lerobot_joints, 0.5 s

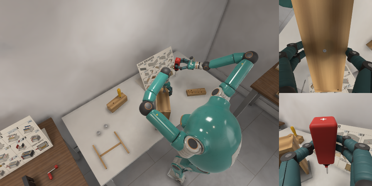R joints 52 135 -60 137 122 23 79, 468 -378 333, 94 26 -24, 27 -96 0, 35, tips 0 -27 145, 12 25 146, -12 25 145. L joints 121 27 -72 85 106 -95 -64, 419 -82 280, 0 0 -100, 86 51 0, 88, tips 0 53 145, 12 -53 146, -12 -51 146. Torso joints 450. Base. Camera 42 684 1403, 37 -47 -80, -79 -61 -2
{"right_j1.pos": 52.2, "right_j2.pos": 134.5, "right_j3.pos": -60.2, "right_j4.pos": 137.1, "right_j5.pos": 122.2, "right_j6.pos": 23.0, "right_j7.pos": 79.0, "right_grip.pos": 28, "right_thumb_x.pos": 0.0, "right_thumb_y.pos": -26.7, "right_thumb_z.pos": 144.9, "right_index_x.pos": 11.5, "right_index_y.pos": 25.2, "right_index_z.pos": 146.0, "right_middle_x.pos": -11.5, "right_middle_y.pos": 25.0, "right_middle_z.pos": 145.3, "left_j1.pos": 120.8, "left_j2.pos": 27.4, "left_j3.pos": -71.9, "left_j4.pos": 85.0, "left_j5.pos": 106.0, "left_j6.pos": -94.7, "left_j7.pos": -64.1, "left_grip.pos": 70, "left_thumb_x.pos": 0.0, "left_thumb_y.pos": 53.2, "left_thumb_z.pos": 145.2, "left_index_x.pos": 11.5, "left_index_y.pos": -53.2, "left_index_z.pos": 146.3, "left_middle_x.pos": -11.5, "left_middle_y.pos": -50.9, "left_middle_z.pos": 146.4, "t1.pos": 450.5, "forward.pos": 0.0, "left.pos": 0.0, "turn_left.pos": 0.0}

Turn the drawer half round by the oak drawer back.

{"right_j1.pos": 52.3, "right_j2.pos": 134.6, "right_j3.pos": -60.2, "right_j4.pos": 137.2, "right_j5.pos": 122.2, "right_j6.pos": 23.0, "right_j7.pos": 79.1, "right_grip.pos": 16, "right_thumb_x.pos": 0.0, "right_thumb_y.pos": 15.3, "right_thumb_z.pos": 122.8, "right_index_x.pos": 11.5, "right_index_y.pos": -9.5, "right_index_z.pos": 130.1, "right_middle_x.pos": -11.5, "right_middle_y.pos": -11.9, "right_middle_z.pos": 125.6, "left_j1.pos": 119.2, "left_j2.pos": 26.0, "left_j3.pos": -69.3, "left_j4.pos": 84.4, "left_j5.pos": 103.9, "left_j6.pos": -97.0, "left_j7.pos": -96.8, "left_grip.pos": 58, "left_thumb_x.pos": 0.0, "left_thumb_y.pos": 1.9, "left_thumb_z.pos": 131.9, "left_index_x.pos": 11.5, "left_index_y.pos": -8.2, "left_index_z.pos": 138.6, "left_middle_x.pos": -11.5, "left_middle_y.pos": -9.8, "left_middle_z.pos": 139.3, "t1.pos": 450.6, "forward.pos": 0.0, "left.pos": 0.0, "turn_left.pos": 0.0}
